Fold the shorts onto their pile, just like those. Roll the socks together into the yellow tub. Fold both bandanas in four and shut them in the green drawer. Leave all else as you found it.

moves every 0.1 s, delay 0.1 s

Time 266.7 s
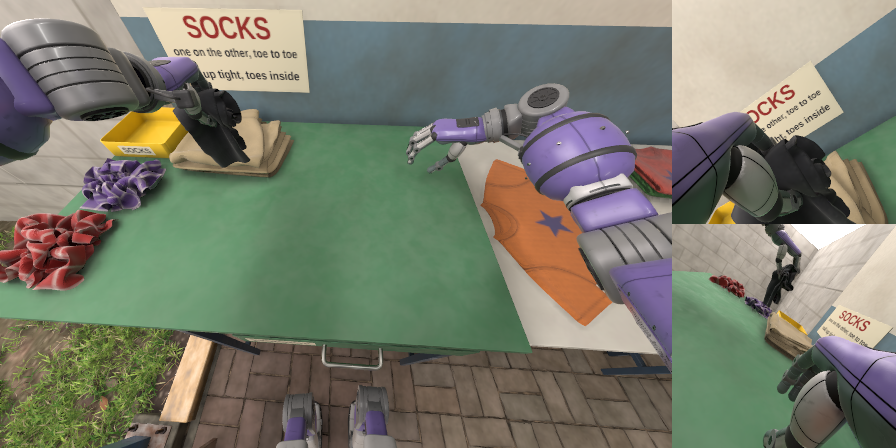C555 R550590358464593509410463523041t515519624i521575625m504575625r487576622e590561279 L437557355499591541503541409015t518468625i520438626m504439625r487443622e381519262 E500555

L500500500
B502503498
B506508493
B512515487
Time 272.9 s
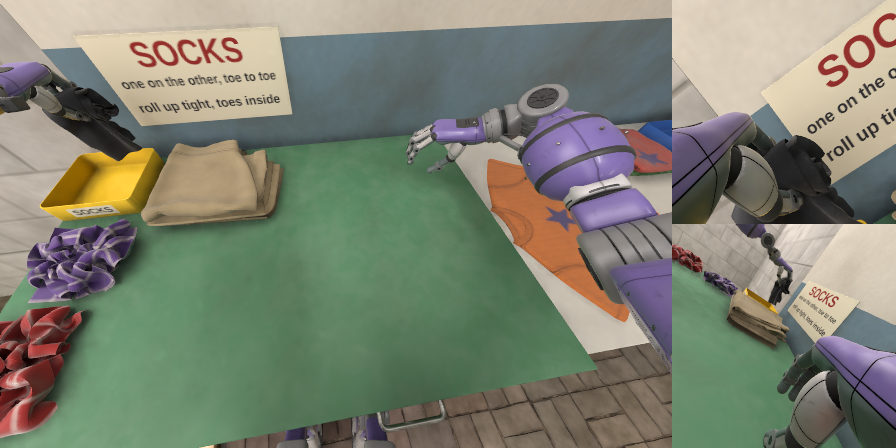C555 R550590358464593509410463523041t515519624i521575625m504575625r487576622e590561279 L358564371494587548512549413015t518468625i520438626m504439625r487444622e376524254 E500555

L483521512502499501500
L484523512503499501500
L485525513503499501500
L487524512
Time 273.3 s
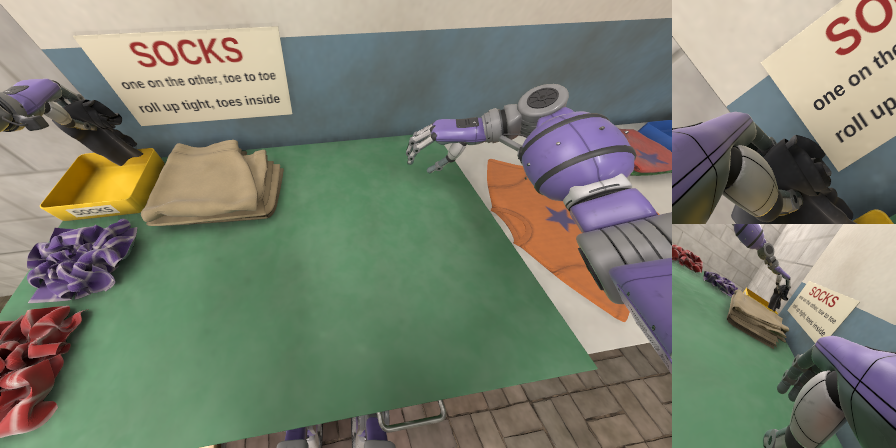C555 R550590358464593509410463523041t515519624i521575625m504575625r487576622e590561279 L351574376493586551513551415015t518468625i520438626m504439625r487444622e380532262 E500555

L493516507501500501500
L498506502
hold
hold
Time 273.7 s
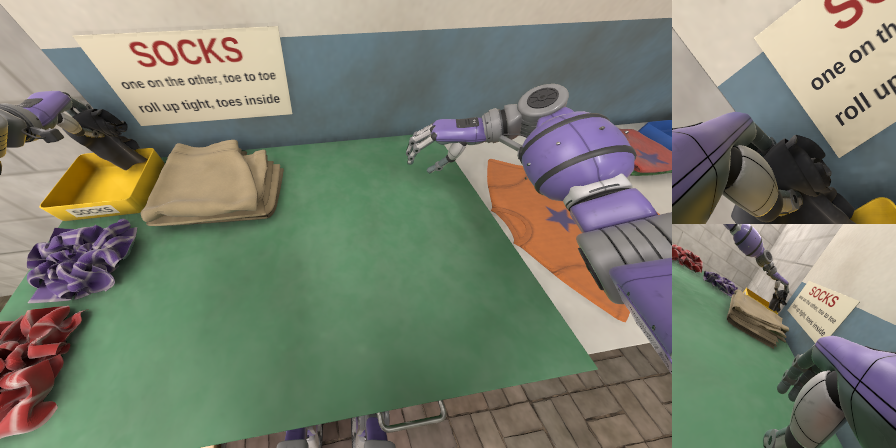C555 R550590358464593509410463523041t515519624i521575625m504575625r487576622e590561279 L348579379492585552512553416015t518468625i520438626m504439625r487444622e385540268 E500555

hold
hold
L500500500
hold
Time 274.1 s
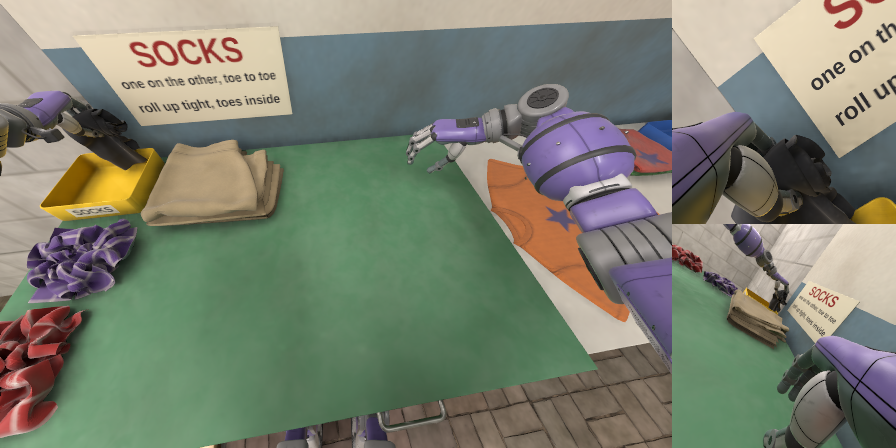C555 R550590358464593509410463523041t515519624i521575625m504575625r487576622e590561279 L348579379492585552512553416015t518468625i520438626m504439625r487444622e385540268 E500555

hold
hold
hold
hold
L500505499
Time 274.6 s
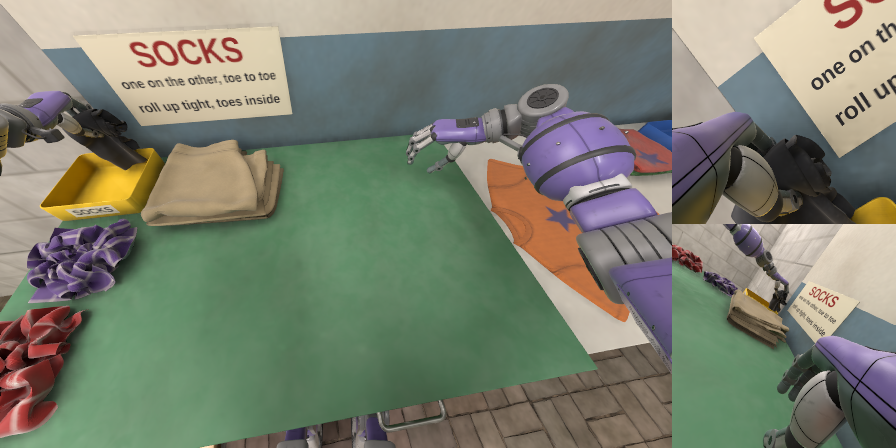C555 R550590358464593509410463523041t515519624i521575625m504575625r487576622e590561279 L348579379492585552512553416015t518468625i520438626m504439625r487444622e385540268 E500555

L501511497
L501513495
L501513494
L501513493500500499500
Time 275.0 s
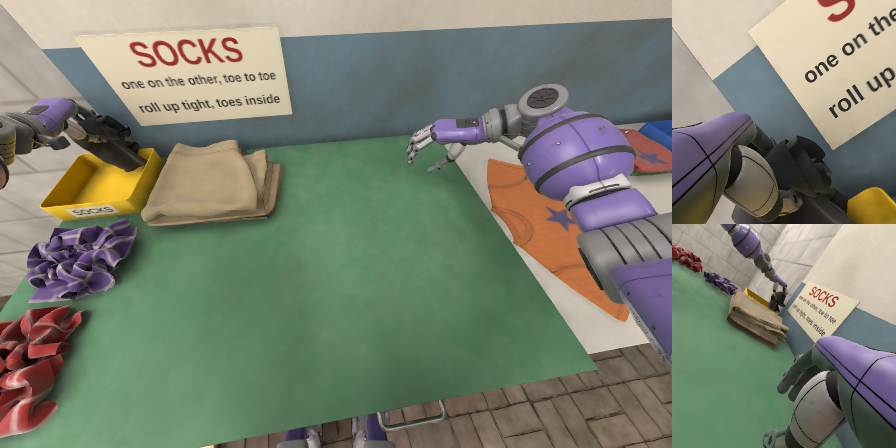C555 R550590358464593509410463523041t515519624i521575625m504575625r487576622e590561279 L348583378492585552512553416015t518468625i520438626m504439625r487444622e385542267 E500555

L502514491499500499500
L501515487498500500500
L502516485498500500500
L502514484498500500500
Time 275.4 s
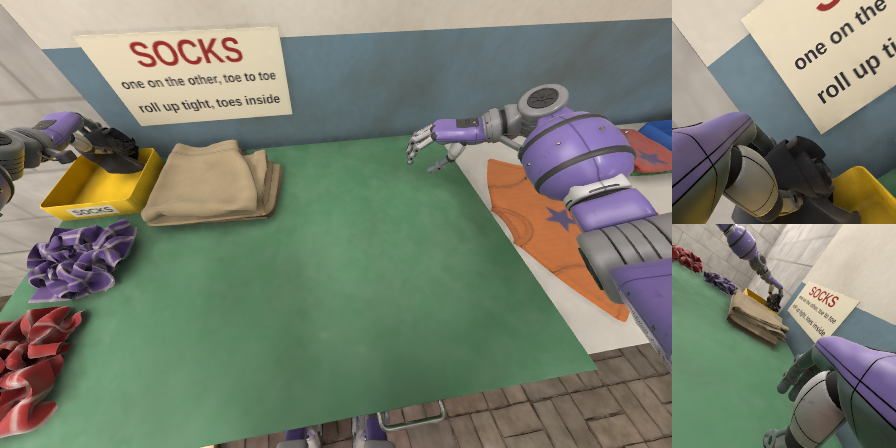C555 R550590358464593509410463523041t515519624i521575625m504575625r487576622e590561279 L349589374492586551513551415015t518468625i520438626m504439625r487444622e383544263 E500555

L503514484
L502514485498500500500
L501513487498500499500
L502511490
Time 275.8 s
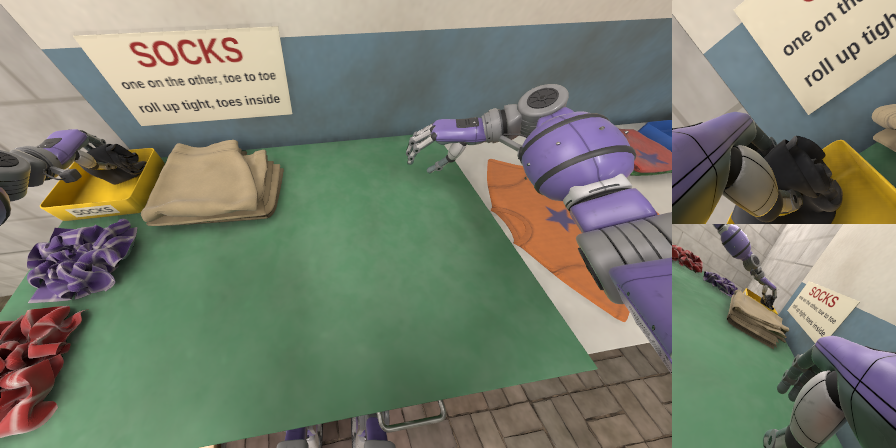C555 R550590358464593509410463523041t515519624i521575625m504575625r487576622e590561279 L350595367492587548513549414015t518468625i520438626m504439625r487444622e380544256 E500555

L501509494498500500500
L501508498496501500500
L501506502496500499500e502494510
L501506504495500499500
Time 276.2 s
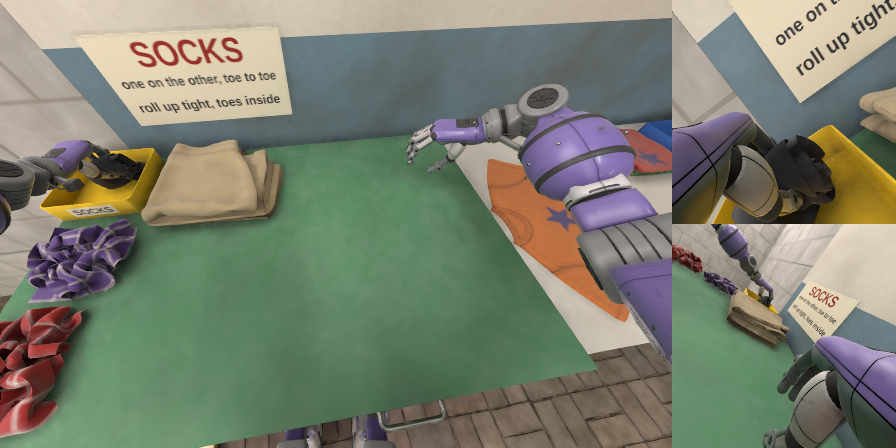C555 R550590358464593509410463523041t515519624i521575625m504575625r487576622e590561279 L350600364493589545513546412015t518468625i520438626m504439625r487444622e379545255 E500555

L499504506495500499500
L499505508495500499500
L499504511495500500500
L499503513495500500500
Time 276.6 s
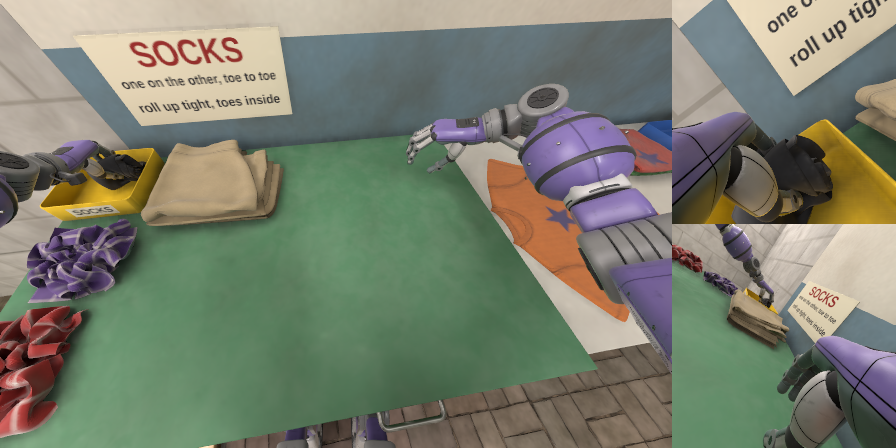C555 R550590358464593509410463523041t515519624i521575625m504575625r487576622e590561279 L350602366495592538514539409015t518468625i520438626m504439625r487444622e382543261 E500555

L500502513495500500500
L500500509497500500500
hold
hold
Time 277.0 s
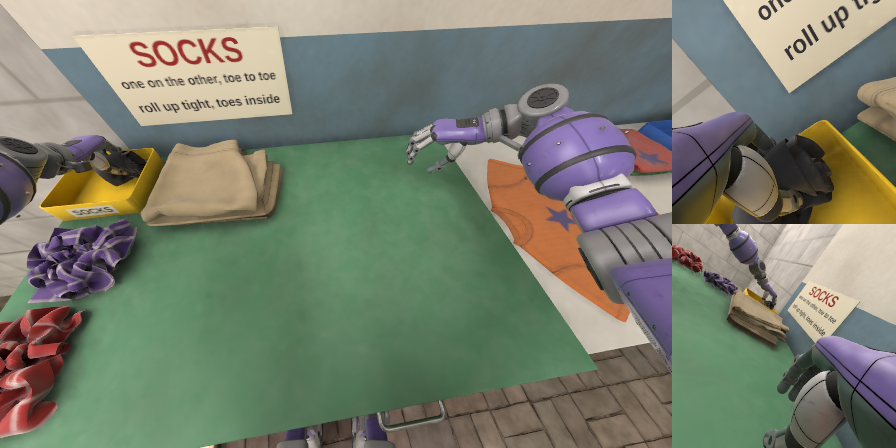C555 R550590358464593509410463523041t515519624i521575625m504575625r487576622e590561279 L350603370495595532514533406015t518468625i520438626m504439625r487444622e388544271 E500555

hold
L500501501502500500500t498487496
L500501502504500500500
L500500502504500501500t498491497i500506498m500502499r500499499
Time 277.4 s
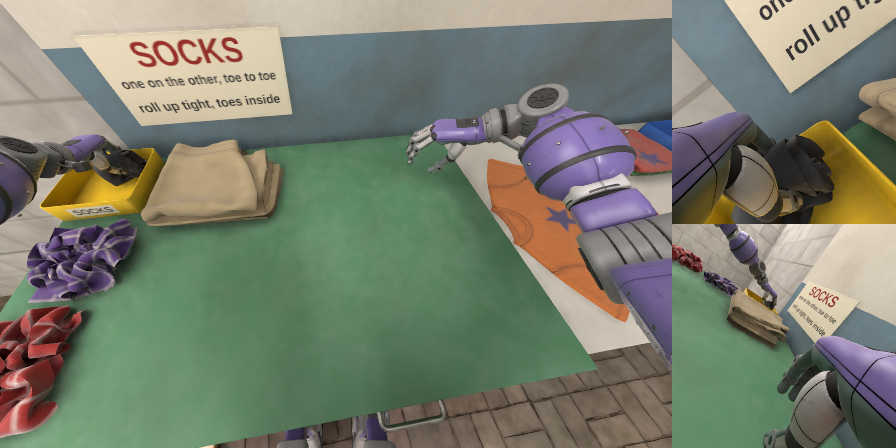C555 R550590358464593509410463523041t515519624i521575625m504575625r487576622e590561279 L350603371495594533514534407015t518468625i520438626m504439625r487444622e388545271 E500555

L500499501504500501500t497497499i500502499m500499500r500496499
L500500502504500501500t497506500i501494500m500493500r500488500
L499500502503500501500t497501500i501499500m500498500r500494500
L500500502503500500500t498506499i500495499m500494499r500491500
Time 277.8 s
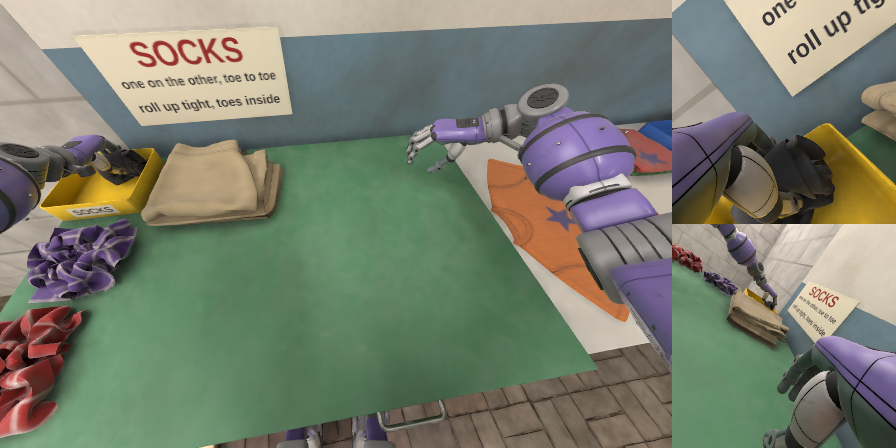C555 R550590358464593509410463523041t515519624i521575625m504575625r487576622e590561279 L350603372494592539514540409021t517471625i521435626m504436625r487438622e388547269 E500555

L500500502503500500500t498502499i500499499m501498500r500498500
L500499502503500501500t498508499i500492499m501493500r500494500
L500499502503500501500t499505499i500497500m500498500r500498500
L500499502503500500500t500510500i500493501m500494500r500493500
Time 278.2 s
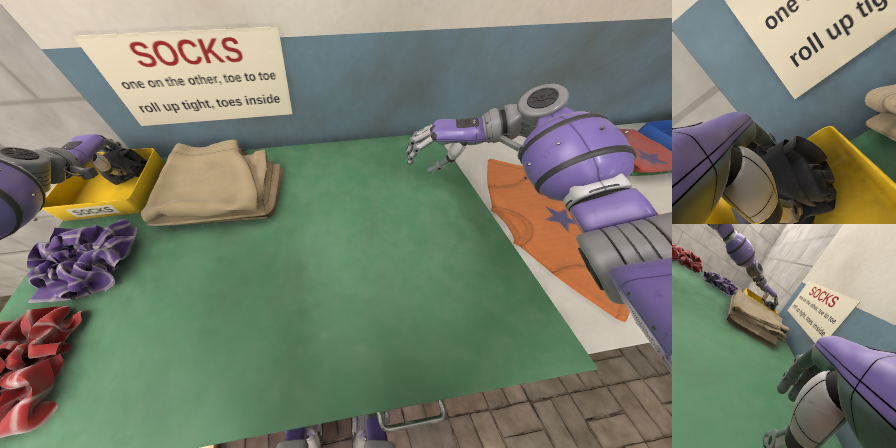C555 R550590358464593509410463523041t515519624i521575625m504575625r487576622e590561279 L350603373493590543513544411032t514477624i521430625m504430625r487431622e388548269 E500555

L500498501503500500500t501503500i500497500m500497500r500496500
L500496500t501506501i500493500m500492500r500491500
L500493500t501500501i500498500m500497500r500497500
L500489500t500505500i500493500m500493500r500493500
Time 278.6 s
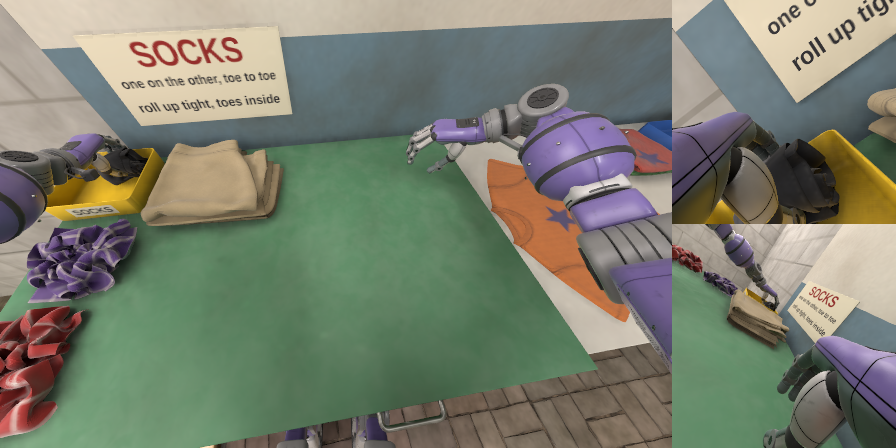C555 R550590358464593509410463523041t515519624i521575625m504575625r487576622e590561279 L350602373493588546513547413046t515484624i521424625m504424625r487423622e388549268 E500555

L500487498t500501500i500498500m500498500r500498500
L500486497t500505500i500495500m500495500r500495500
L500485498t500502500i500498500m500498500r500498500
L501485498496500499500t500503500i500497500m500497500r500497500
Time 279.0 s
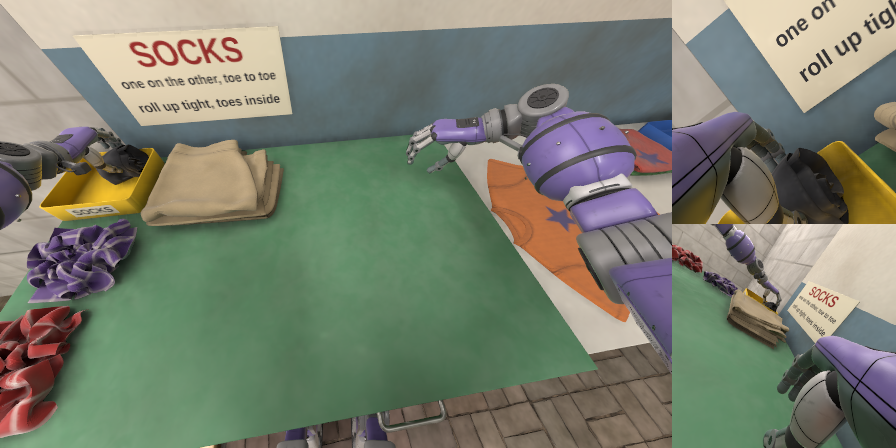C555 R550590358464593509410463523041t515519624i521575625m504575625r487576622e590561279 L350596373493588546513547413055t515488624i521418625m504418625r487418622e385545265 E500555

L501485496492500499500m500498500
L500484493491500499500
L501484491491500498500t500501500i500499500m500499500r500499500
L501484489491500498500
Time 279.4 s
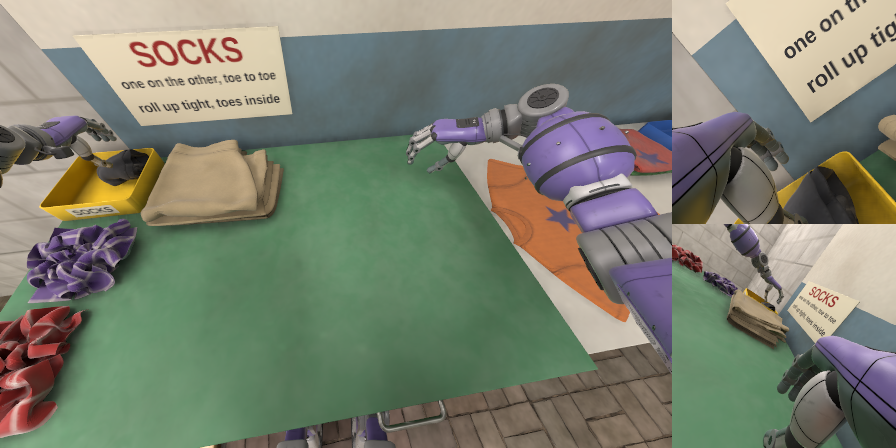C555 R550590358464593509410463523041t515519624i521575625m504575625r487576622e590561279 L350590371494592538514539409060t515491624i521416625m504415625r487415622e382537264 E500555

L501483487490500499500t500501500m500499500
L501483485490500499500
L501484486492500498500
L501490491495500499500
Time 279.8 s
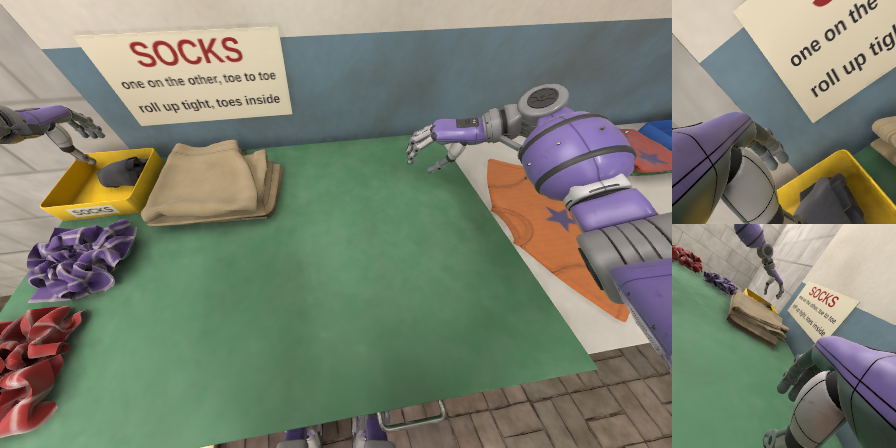C555 R550590358464593509410463523041t515519624i521575625m504575625r487576622e590561279 L351583365496597525515525404062t515492625i521415625m504415625r487414622e380528261 E500555

hold
hold
hold
L500504494498500499500t500498500i500503500m500503500r500503500
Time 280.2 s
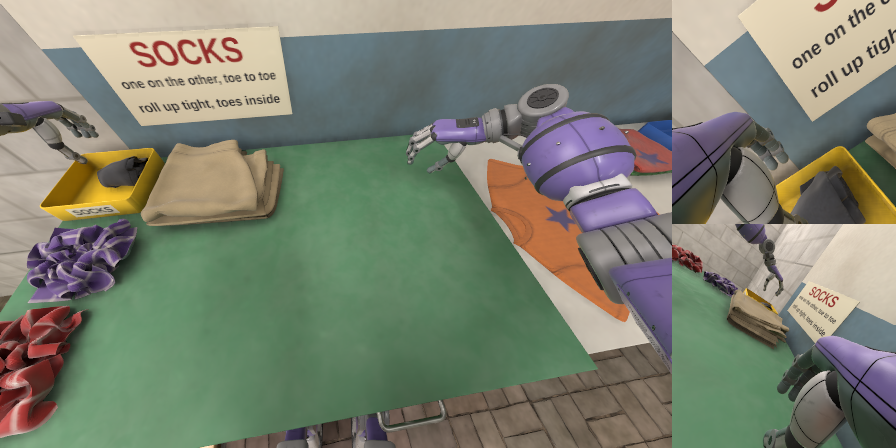C555 R550590358464593509410463523041t515519624i521575625m504575625r487576622e590561279 L351580362496598521515521403062t515492625i521415625m504414625r487414622e379527260 E500555

L500508487497500499500t500497500i500502500m500501500r500506500
L500511484497500499500t501492500i500504500m500502500
L500511486497501500500t500496500i500504500m500504500
L500512489497501500500t500496500i500505500m500505500r500504500
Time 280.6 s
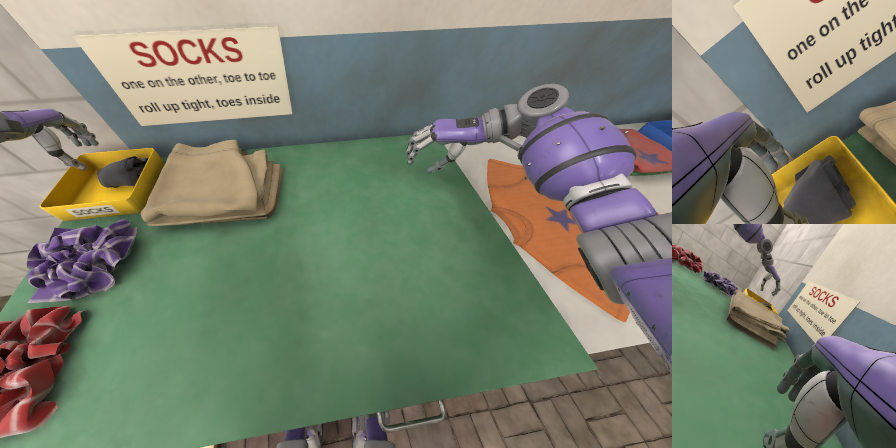C555 R550590358464593509410463523041t515519624i521575625m504575625r487576622e590561279 L351583358497598517515518403056t515488625i521418625m504416625r487419622e378527257 E500555

L501513491497500499500t500496500i500505500m500505500r500505500
L501515492497500499500i500505500m500505500r500505500
L500517493498500500500t500496500i500505500m500505500r500506500
L501520494498500500500t500496500i500505500m500505500
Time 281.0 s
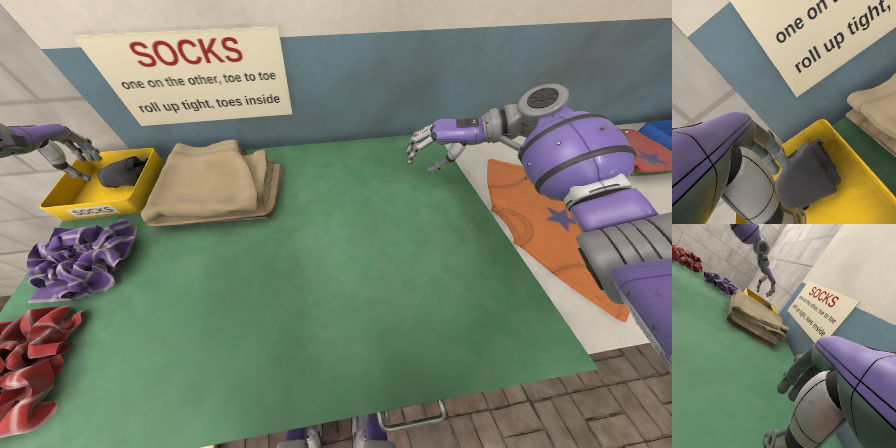C555 R550590358464593509410463523041t515519624i521575625m504575625r487576622e590561279 L351589353498599513515513402045t515483625i521424625m504422625r487425622e377528255 E500555

L501521495498500499500t500496500i500505500m500505500r500505500
L501520496498500499500t500496500i500505500m500505500
L501518497497500500500t500495500i500505500m500505500r500505500
L501514499t500495500i500505500m500505500
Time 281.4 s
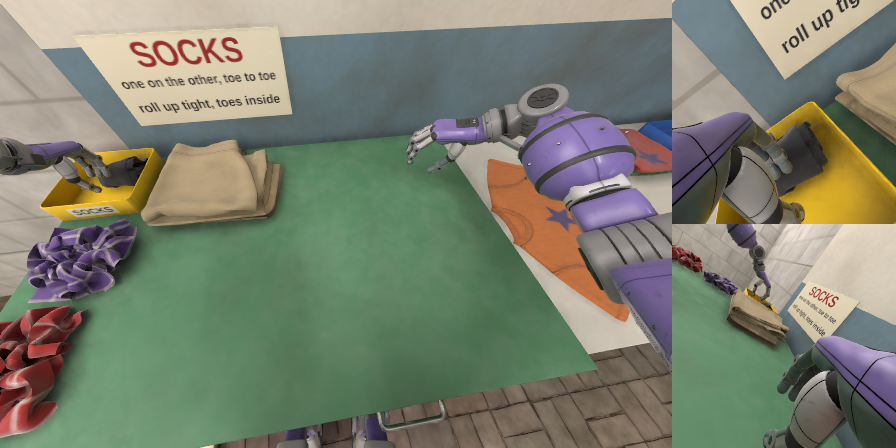C555 R550590358464593509410463523041t515519624i521575625m504575625r487576622e590561279 L351598351499599510515510402034t515478625i521431625m504429625r487431622e377531255 E500555

L501509501498500500500t500495500m500505500
L499504503500500500500m500501500
L499502505502500500500t500493498i500504499m500502499
L499500510503500501500t499498500i499500500m500501500
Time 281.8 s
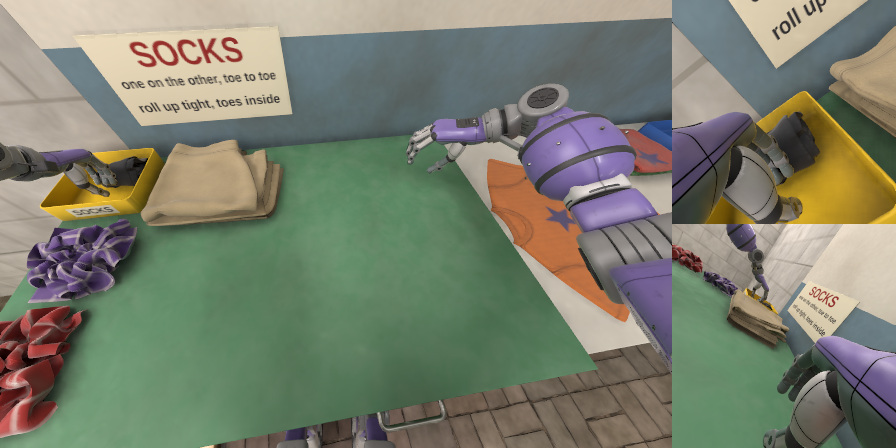C555 R550590358464593509410463523041t515519624i521575625m504575625r487576622e590561279 L352602351499600508515508401023t516473625i521435625m504435625r487434622e378532257 E500555

L499500514503500501500i500499500
L499500516503500500500
L499500518503500500500t500501500
L498500517503500501500
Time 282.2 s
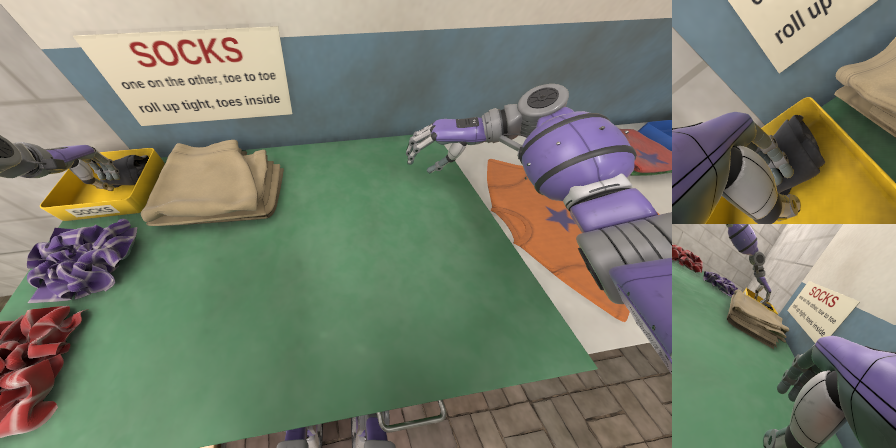C555 R550590358464593509410463523041t515519624i521575625m504575625r487576622e590561279 L351602357499599512515512402020t515471625i521436625m504436625r487434622e381535262 E500555

L498499515504500501500
L499499511504500501500
L499499507503499501500
L500495502
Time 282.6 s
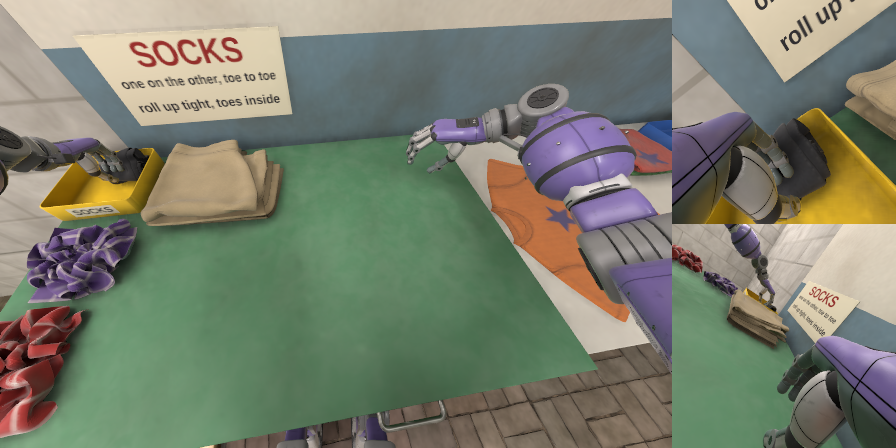C555 R550590358464593509410463523041t515519624i521575625m504575625r487576622e590561279 L350602363498598517514517403021t515471624i521436625m504436625r487434622e385538267 E500555

L500490497500500500500
L500485493
L501483490499500500500t500501500i500498500m500498500r500499500e489483486
L501484489498500499500e491483488
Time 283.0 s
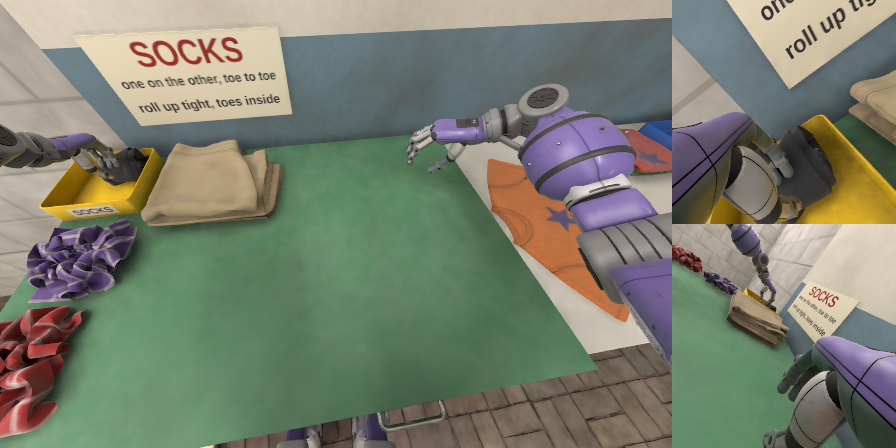C555 R550590358464593509410463523041t515519624i521575625m504575625r487576622e590561279 L350598362497598518515518403021t515471624i521436625m504436625r487434622e382535265 E500555

L501484489497501499500t500502500i500498500m500498500r500498500
L501483489497501499500
L502483489497501500500t500503500i500498500m500498500r500498500
L502482489497502500500
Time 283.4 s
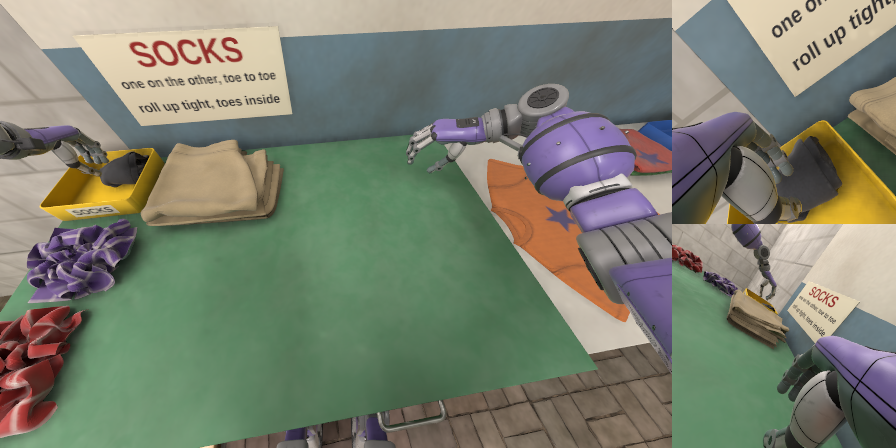C555 R550590358464593509410463523041t515519624i521575625m504575625r487576622e590561279 L351591357498599515514515402025t515473624i521433625m504433625r487433622e379529259 E500555

L501481488496502499500i500498500m500498500r500498500
L501481488496503499500t500502500i500498500m500498500
L502481489
L501489493499501500500
